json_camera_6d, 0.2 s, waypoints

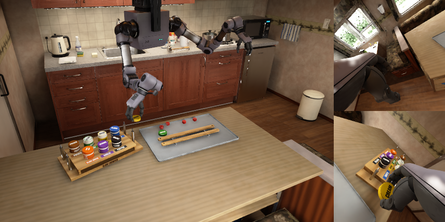R -177 36 1389, -1 88 48, -75 31 -59, 46, tips 16 16 124, 23 77 125, 5 77 125, -12 42 56, -28 41 51. L 551 -425 1748, 0 88 48, -64 -37 68, 66, tips 15 -6 125, 24 -88 125, 5 -87 126, -11 -40 66, -27 -38 59. Base. Camera 1673, 1 -88 -48
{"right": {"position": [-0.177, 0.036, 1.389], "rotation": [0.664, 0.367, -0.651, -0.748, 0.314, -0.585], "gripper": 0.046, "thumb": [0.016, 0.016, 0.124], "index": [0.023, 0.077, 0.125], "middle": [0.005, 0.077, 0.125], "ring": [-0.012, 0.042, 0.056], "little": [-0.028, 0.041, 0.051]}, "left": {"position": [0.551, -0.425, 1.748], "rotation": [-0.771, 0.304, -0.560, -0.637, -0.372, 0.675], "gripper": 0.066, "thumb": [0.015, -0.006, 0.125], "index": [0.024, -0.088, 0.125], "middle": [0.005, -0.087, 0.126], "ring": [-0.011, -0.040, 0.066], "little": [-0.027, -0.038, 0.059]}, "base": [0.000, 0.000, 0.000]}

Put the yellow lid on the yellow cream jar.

{"right": {"position": [-0.199, 0.035, 1.374], "rotation": [0.693, 0.355, -0.628, -0.721, 0.327, -0.610], "gripper": 0.031, "thumb": [0.019, 0.045, 0.117], "index": [0.022, 0.061, 0.122], "middle": [0.005, 0.062, 0.121], "ring": [-0.012, 0.043, 0.056], "little": [-0.028, 0.040, 0.051]}, "left": {"position": [0.551, -0.424, 1.748], "rotation": [-0.771, 0.304, -0.560, -0.637, -0.372, 0.675], "gripper": 0.066, "thumb": [0.015, -0.006, 0.124], "index": [0.025, -0.088, 0.125], "middle": [0.005, -0.088, 0.125], "ring": [-0.012, -0.040, 0.065], "little": [-0.027, -0.038, 0.059]}, "base": [0.000, 0.000, 0.000]}
